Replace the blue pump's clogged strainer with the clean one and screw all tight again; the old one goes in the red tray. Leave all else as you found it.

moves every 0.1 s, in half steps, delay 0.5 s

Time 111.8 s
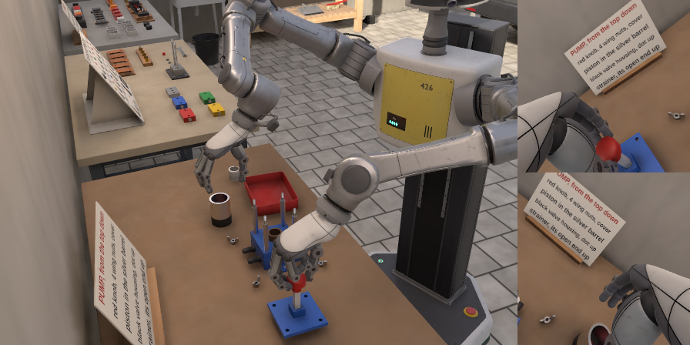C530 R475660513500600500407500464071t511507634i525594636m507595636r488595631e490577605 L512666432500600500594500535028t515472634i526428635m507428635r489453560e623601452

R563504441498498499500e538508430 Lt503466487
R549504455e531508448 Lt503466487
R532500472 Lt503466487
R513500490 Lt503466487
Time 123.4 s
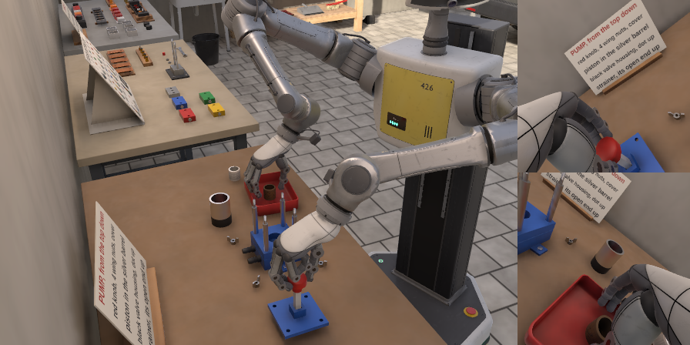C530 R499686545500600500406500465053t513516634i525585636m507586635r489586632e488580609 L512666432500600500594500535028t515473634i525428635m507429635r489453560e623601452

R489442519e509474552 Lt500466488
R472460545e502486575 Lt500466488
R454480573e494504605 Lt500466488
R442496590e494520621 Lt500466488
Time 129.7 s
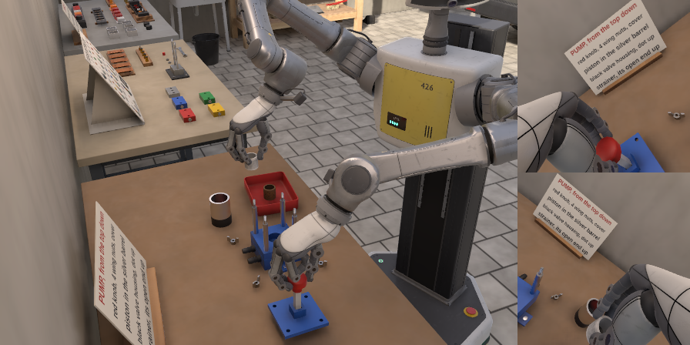C530 R490650523500600500406501465021t515529634i525561635m506571635r489562632e497566611 L512666432500600500594500535028t515473634i525428635m507429635r489453560e623601452

R522504434t498514496 Lt498466488i498518494
R514502459t498513497 Lt498466488
R504500485t498513497 Lt498466488
R500498500t498513497 Lt498466488
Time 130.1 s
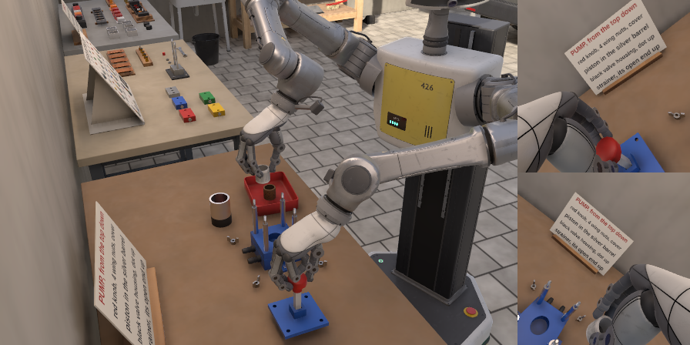C530 R497647501500600501407500464021t515529634i525561635m506572635r489562632e503567591 L512666432500600500594500535028t515473634i525428635m507429635r489453560e623601452

Rt498514496 Lt498466488
Rt498514496 Lt498466488
Rt498514496 Lt498466488
Rt497513497m500494498 Lt498466488
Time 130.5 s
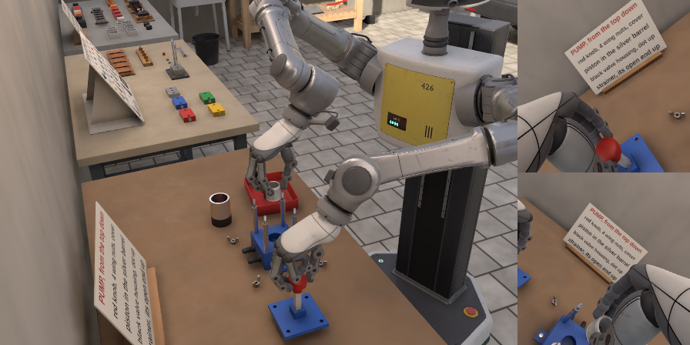C530 R503648485500600501407500464021t515529634i525561635m506572635r489562632e509572577 L512666431500600500594500535028t515473634i526428635m507429635r489453560e623601452

Rt497513497 Lt498466488
R499498507t497513497 Lt498466488
Rt497514496 Lt498466488
Rt497514496 Lt498466488
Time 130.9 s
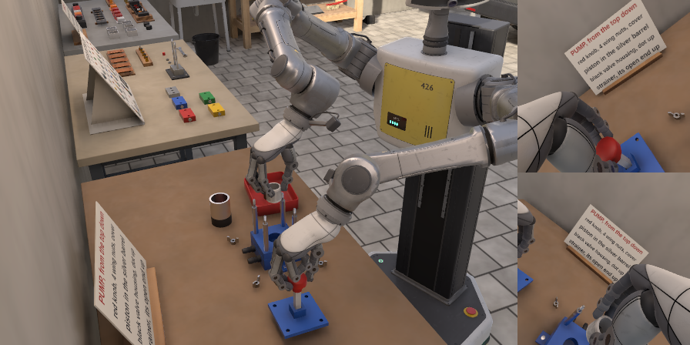C530 R503648484500600500407500464021t515529634i525561635m506572635r489562632e509572576 L512666432500600500594500535028t515473634i526428635m507429635r489453560e623601452

R500498503t497514496i499496498 Lt498466488
Rt497514496 Lt498466488
R500514503500502500500t497513497 Lt498466488
R500534500500506500500t497513497i499495499e504516480 Lt498466488
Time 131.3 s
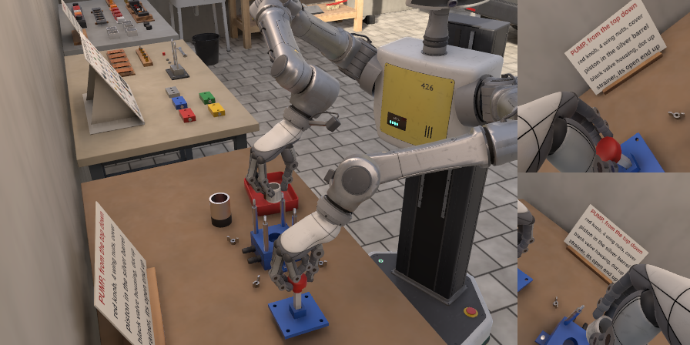C530 R503648485500600500407500464022t515528634i525561635m506571635r489562632e509572577 L512666432500600500594500535028t515473634i526428635m507429635r489453560e623601452

R500552500t496513497 Lt499466488
R502562501500502500500t496514497 Lt499466488
R499570504t496514496 Lt499466488
R500574503t496514496 Lt499466488
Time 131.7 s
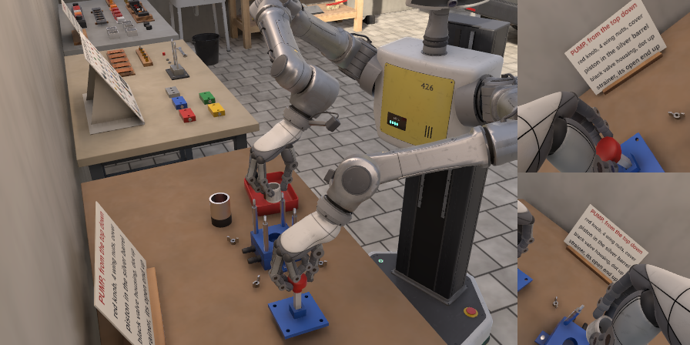C530 R502648485500600500407500464021t515529634i525561635m506571635r489562632e509572577 L512666432500600500594500535028t515473634i526428635m507429635r489453560e623601452

R500566503t496514496 Lt499466488
R502550504t496513497r500497498 Lt499466488
R502534504t496513497 Lt499466488
R502524504t496513496i499496498r500496498 Lt499466488
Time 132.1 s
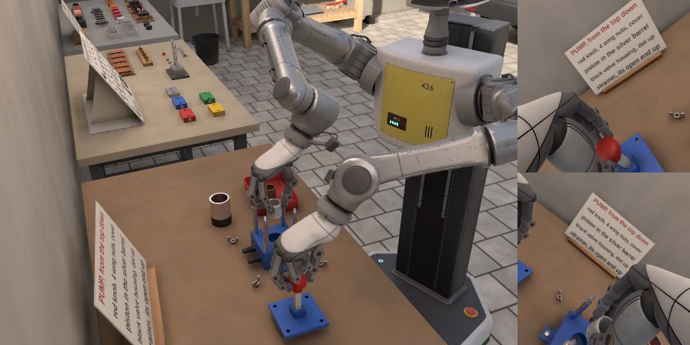C530 R502661484500600500406500467021t515528634i525561635m506571635r489562632e509576573 L512666432500600500594500535028t515473634i526428635m507429635r489453560e623601452

R500522503t495512497i499497499m500495498r500497499 Lt499466488
R500524503t495513497r500498499 Lt499466488
R500516503t495514496i500496498 Lt499466488
Rt495514496 Lt499466488
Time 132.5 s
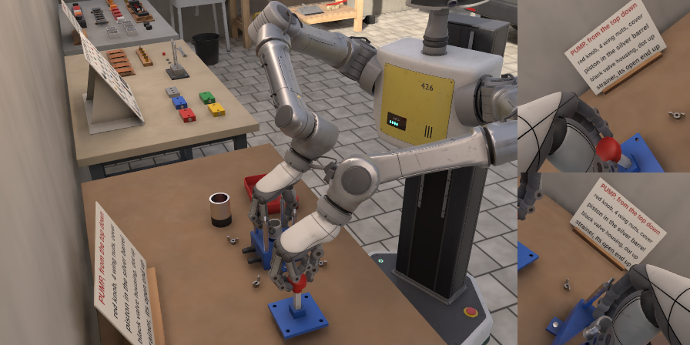C530 R502674484500600500406500467021t515528634i525561635m506571635r489562631e508583569 L512666432500600500594500535028t515473634i526428635m507429635r489453560e623601452

Rt495514496 Lt499466488
Rt495513497i499497499m500494498r500498500 Lt499466488i497519494
R500502503t495512497r500499500 Lt499466488
Rt498505499i500499500m500497499 Lt499466488
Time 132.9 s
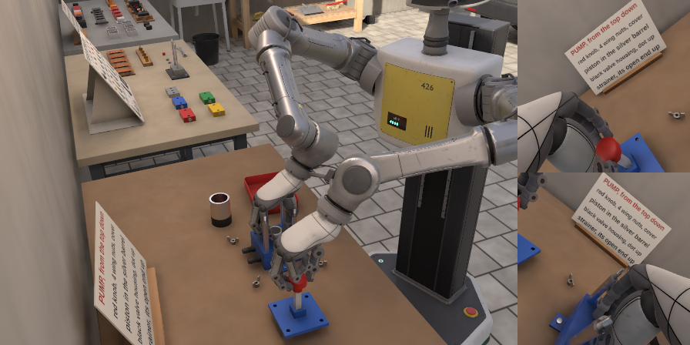C530 R502678484500600500406500467022t515528634i525561635m506571635r488562631e507585567 L512666432500600500594500535028t515473634i526428635m507429635r489453560e623601452

Rt500500499i501500500m500501500r500500499 Lt499466488
Rt500499500 Lt499466487
Ri500501500m500501500r500501500 Lt499466487
R500500503t500499500m500501500r500502500 Lt499466488
Rt500499500i500503500m500502500r500503500 Lt499466488
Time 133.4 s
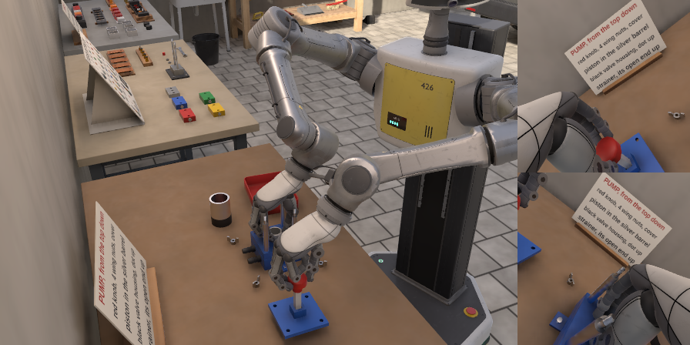C530 R502679484500600500406500467022t515529634i525561635m506572635r489563631e507586567 L512666432500600500594500535028t515473634i526429636m507429635r489453560e623601452

Rt499495500i500508500m500505500r500508500 Lt499466488
Rt499491500i501518500m500509500r500510500 Lt499466487
Rt498487499i500526499m500511500r500518500 Lt499466487
Rt498489499i499523498m500507500r500517500 Lt499466487
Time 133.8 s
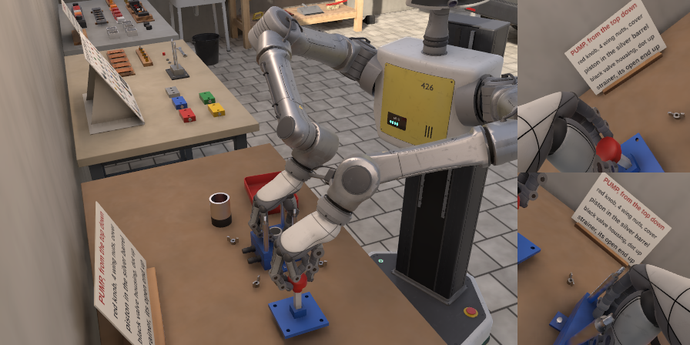C530 R502679484499600500406500467025t515526634i525562635m506573635r489564631e507586567 L512666432500600500594500535028t515473634i526429636m507429635r489453560e623601452

Ri499512499m500502500r500514500 Lt499466488
Rt499497500i500498501m500499500r500503500 Lt499466488
Rt500499501i500493502r500498500 Lt499466487
Rt500501501r500496500 Lt499466487
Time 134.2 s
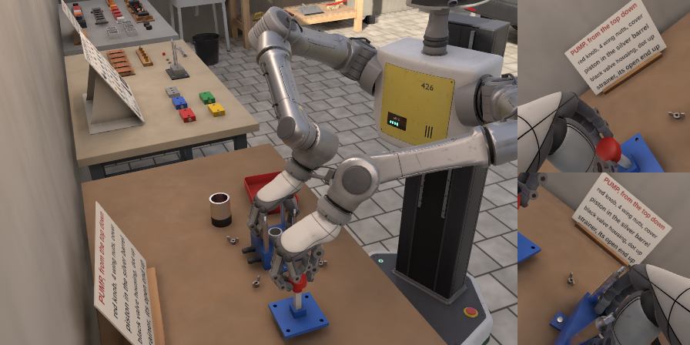C530 R502679484500600500406500467041t514520634i526575635m506580635r489573631e507586567 L512666432500600500594500535028t515473634i526429636m507429635r489453560e623601452

R500484503t500502501i500497501 Lt499466487i496519493
R500462503t500503500 Lt499466487
R500438503t501504500i500499500 Lt499466488
R500420503t501504500 Lt499466488
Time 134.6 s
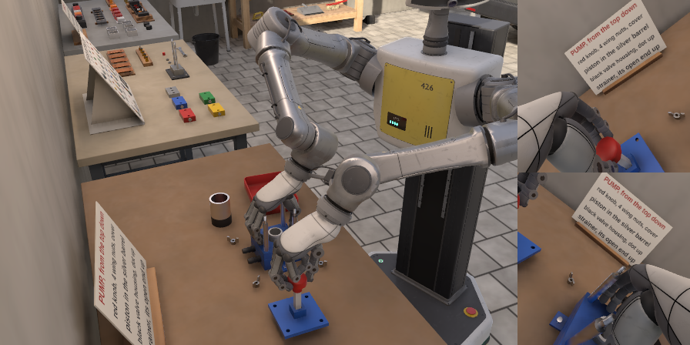C530 R502679484500600500406500467059t512511633i525588634m506584635r489588631e507586567 L512666432500600500594500535028t515473634i526429636m507429635r489453560e624601452

R500410503t501504500e510462519 Lt499466488i498519494
R502406504 Lt499466488
R489428519 Lt499466488
R472464539 Lt499466487
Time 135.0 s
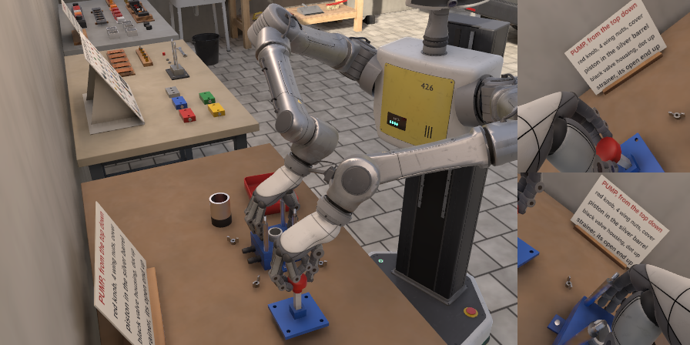C530 R502674484500600500406500467055t512513634i525584636m506584635r489585631e507584568 L512666432500600500594500535028t515473634i525428635m507429635r489453560e624601452

R453488562 Lt499466487
R441494579 Lt499466487
R438496586 Lt499466488
R438500589e461496580 Lt499466488
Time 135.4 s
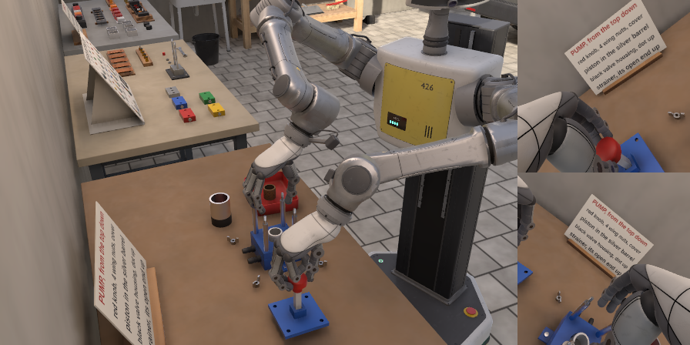C530 R502655484500600500406500467050t513517634i525583636m506584635r489585631e509575573 L512666432500600500594500535028t515473634i526428636m507429635r489453560e624601452

R438508589500498500500e464502580 Lt499466487
R439516584e464510577 Lt499466487
R441532581e466520568 Lt499466487
R446542573e469524555 Lt499466488
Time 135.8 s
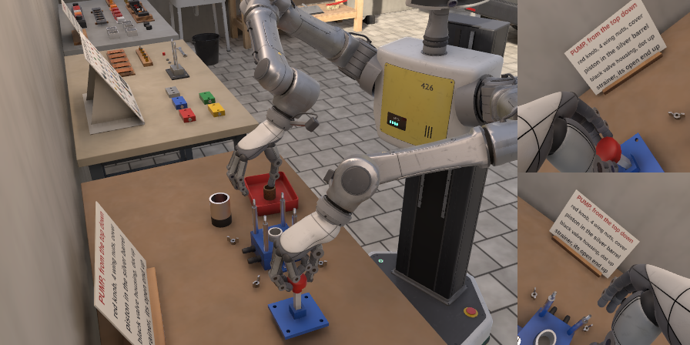C530 R492652498500600500406500467050t513518634i525583636m506584635r489585631e503571586 L511666432500600500594500535028t515473634i526428636m507429635r489453560e623601452

R460546553501498498500 Lt499466488
R480542530 Lt499466487i497519493
R494528513502500501500 Lt499466487
R500510506 Lt499466488
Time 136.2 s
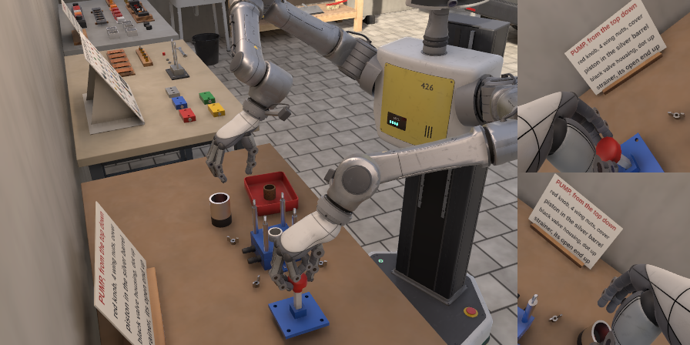C530 R478655516500600499406500466050t513518634i525583636m506584635r489585631e495571604 L512666432500600500594500535028t515473634i526428636m507429635r489453560e624601452

Lt499466488
Lt499466488
Lt499466488
Lt499466488
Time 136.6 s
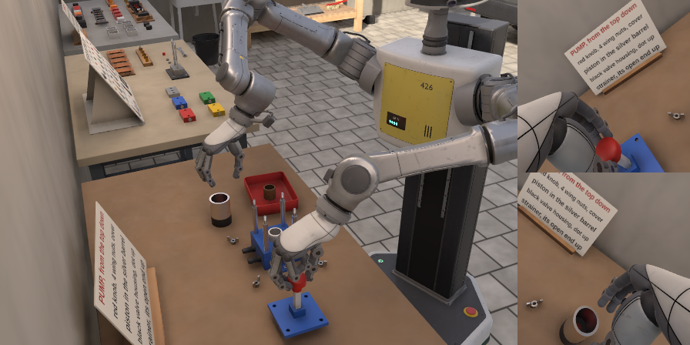C530 R471665526501600500406501465050t513518634i525583636m506584635r489585631e489575614 L511666432500600500594500535028t515473634i525428635m507429635r489453560e623601452

Lt498466488
R501498498 Lt498466488
Lt498466488
Lt498466488
Lt498466488i498518494
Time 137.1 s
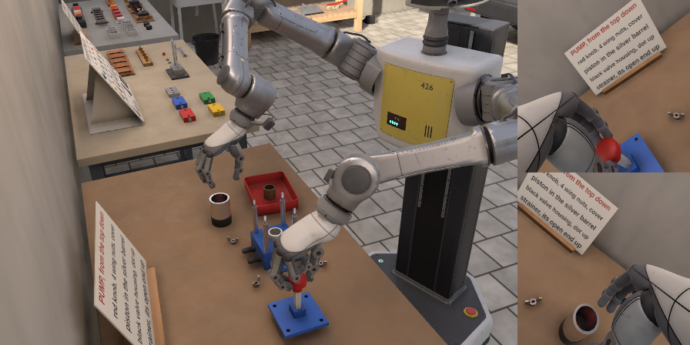C530 R471666526500600500406500465050t513518634i525583636m506584635r489585631e489576614 L512666432500600500594500535028t515473634i525429635m507429635r489453560e623601452

Lt498466488
R500502497t500497500i500503500m500503500r500503500 Lt498466488
R490520484t499494500i500507500m500506500r500506500 Lt498466488
R484540473t499491500i500509500m500509500r500509500 Lt498466488
R487560476t499492500i500508500m500508500r500508500 Lt498466488
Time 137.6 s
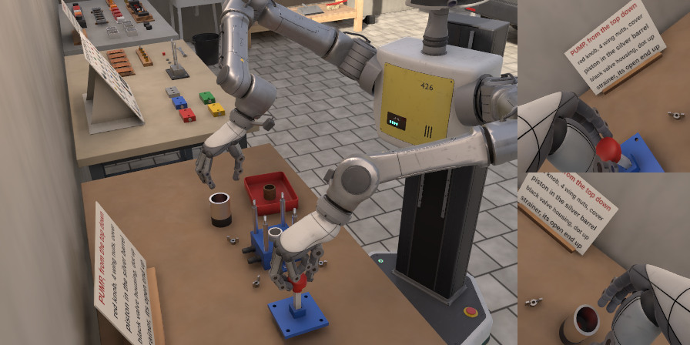C530 R471666525500600500406500465050t513518634i525583636m506584635r489585631e489576613 L512666432500600500594500535028t515473634i525429635m507429635r489453560e623601452

R493570486 Lt498466488
R500574497497500500500e490538465 Lt498466488
R502568501 Lt498466488
R503554503 Lt498466488
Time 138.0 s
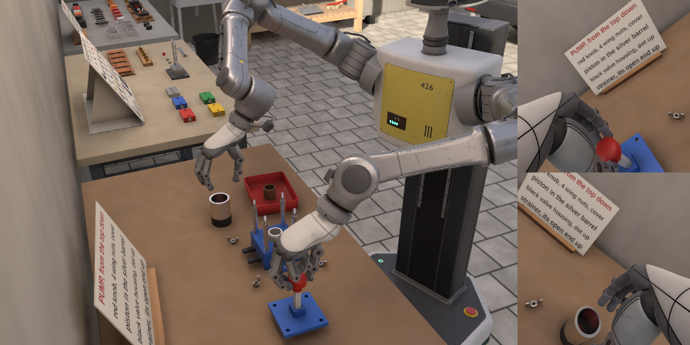C530 R470667524500600500406500465056t513515634i525587636m506587635r489587631e489577611 L512666432500600500594500535028t515473634i526429635m507429635r489453560e623601452

R500536503 Lt498466488
R500518503 Lt498466488
Lt498466488
Lt498466488
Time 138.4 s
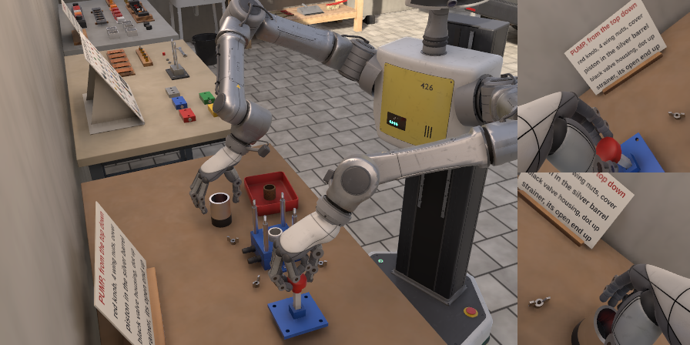C530 R468682520500600500406501465071t512508634i525594636m506595635r489595631e486585604 L511666432500600500594500535028t515473634i526429635m507429635r489453560e623601452

R503496503 Lt498466488
Rt501503500i500498500m500498500r500497500 Lt499466488
Rt501506500i500496500m500495500r500495500 Lt499466488
Ri500496500r500495500 Lt499466488
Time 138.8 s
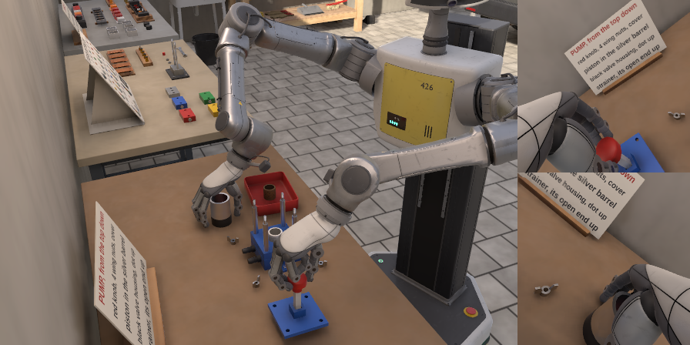C530 R467691520500600500406500465071t512507634i525594636m506595635r489595631e485589601 L512666432500600500594500535028t515473634i526429635m507429635r489453560e624601452

Rt501505500i500496500m500495500r500495500 Lt499466488
Rt501504500i500495500m500495500r500495500 Lt499466488
Rt501504500i500495500m500495500r500495500 Lt499466488
Rt501504500i500495500m500495500r500495500 Lt499466488
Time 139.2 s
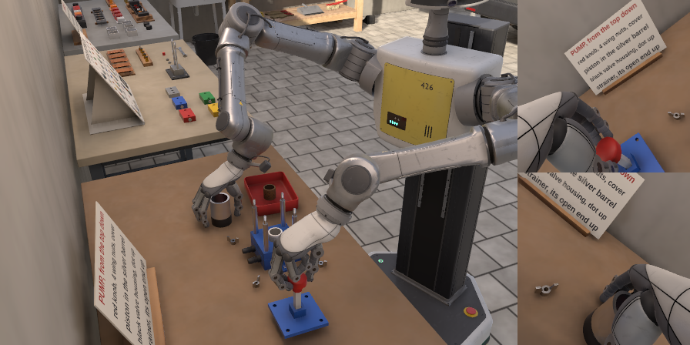C530 R468691520500600500406500465070t512508634i525594636m506595635r489595631e485589601 L512666432500600500594500535028t515473634i526429635m507429635r489453560e624601452

Rt501504500i500495500m500495500r500495500 Lt499466488
Rt500499500i500495500m500496500r500495500 Lt499466488
Ri500495500m500501500r500495500 Lt499466488
Ri500494500r500496500 Lt499466488
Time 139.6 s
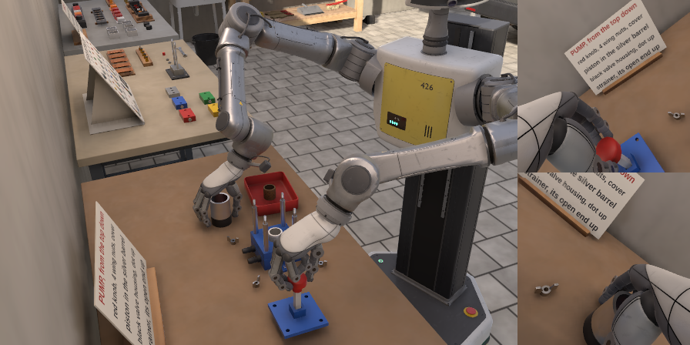C530 R468691520500600500406500465057t513515634i525588636m506588635r489588631e485589601 L512666432500600500594500535028t515473634i526429635m507429635r489453560e624601452

Ri500494500r500496500 Lt499466488
Rt500503500i500498500m500499500 Lt499466488
Rt501514499i500495499m500496500 Lt499466488
Rt502524496i499490497m500493499 Lt499466488
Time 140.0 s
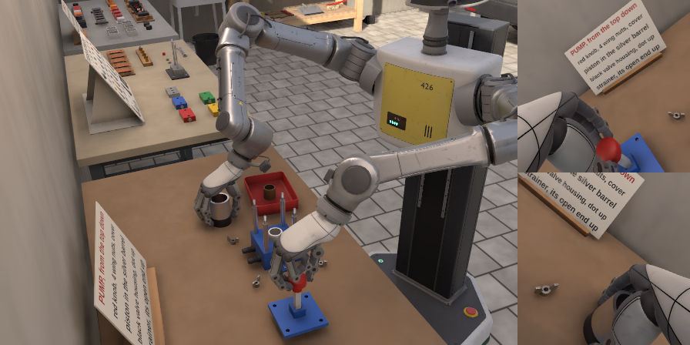C530 R468691520500600500406500465050t513517634i525582636m506584635r489581631e485589601 L512666432500600500594500535028t515473634i526429635m507429635r489453560e624601452

Rt502527494i499486496m500493498r500497499 Lt499466488
R502494501t502525494r500496499 Lt499466488
R502478501t502526494i498484496m500490498 Lt499466488
R502456501t502525494 Lt499466488
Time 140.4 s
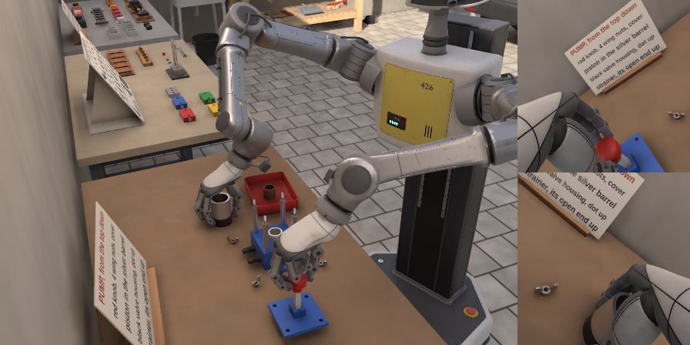C530 R468691520500600500406500465050t513515634i525577636m506585635r489576631e485589601 L512666432500600500594500535028t515473634i526429635m507429635r489453560e624601452

R506434500t502526494 Lt499466488
R511418493t502526494m500491498r500496499 Lt499466488
R519406484t502526494 Lt499466488
R530402473500498500500t502526494e526458494 Lt499466488
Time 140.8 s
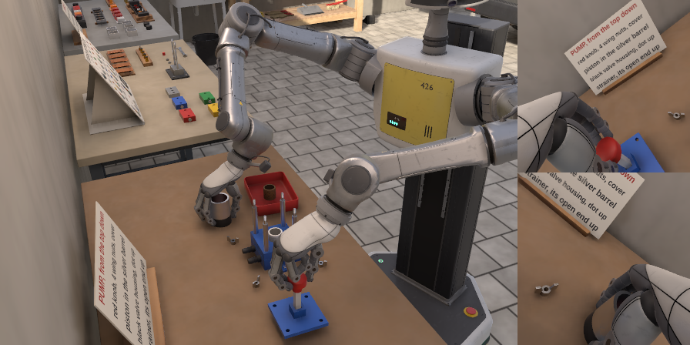C530 R468691520500600500406500465044t513519634i526577635m506583635r489577631e485589601 L512666432500600500594500535028t515473634i526429635m507429635r489453560e624601452

R541406461t501526494 Lt499466488
R551414452t501526494 Lt499466488
R558424444500498500500t501526494 Lt499466488
R563438438t501526494 Lt499466488
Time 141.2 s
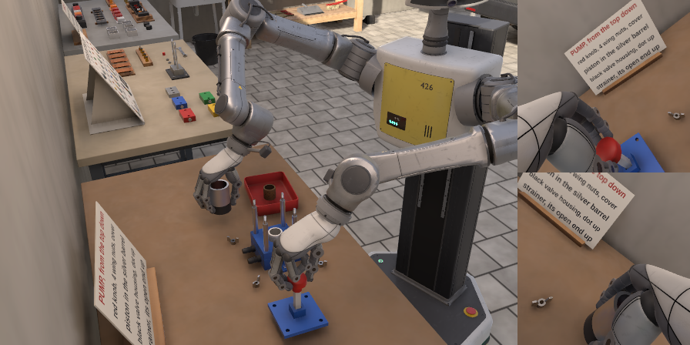C530 R469678519500600499406500465044t513519634i525576635m506582635r489576631e487583604 L512666432500600500594500535028t515473634i526429635m507429635r489453560e624601452

R570460433t501526494 Lt499466488
R574480429500498500500t501526494 Lt499466488
R572496430t501526494e543506418 Lt499466488
R566502438t501526494 Lt499466488
